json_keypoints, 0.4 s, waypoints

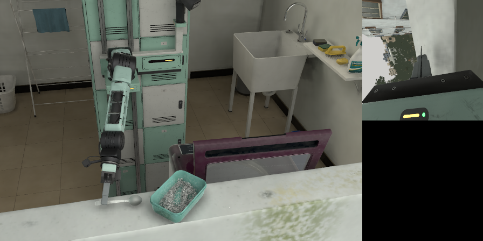R 1055 -257 1218, 80 -23 -55, -58 -7 -81, 1. Camera 2019 -222 2211, -80 19 -57, 22 98 2
{"arm": {"points": [959.3, -229.9, 1284.4, 1061.4, -256.7, 1226.4, 1049.4, -258.1, 1209.6]}}

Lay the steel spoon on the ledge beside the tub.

{"arm": {"points": [959.8, -229.5, 1275.0, 1066.3, -255.1, 1223.0, 1045.6, -257.7, 1194.1]}}
